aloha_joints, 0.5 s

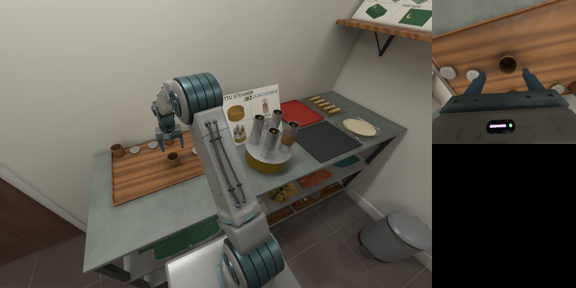R joints -5 38 5 90 -4 52 19, 618 85 951, 0 0 -100, 13 99 0, 82. Torso joints 530. Base. Head -23 44. Camera -1 119 1545, 66 -28 -70, -39 -92 0
[-0.091, 0.660, 0.086, 1.566, -0.064, 0.914, 0.328, 0.74, 0.530, 0.000, 0.000, 0.000, -0.403, 0.775]

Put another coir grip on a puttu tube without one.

[-0.110, 0.716, 0.083, 1.563, -0.067, 0.857, 0.346, 0.74, 0.530, 0.000, 0.000, 0.000, -0.403, 0.775]
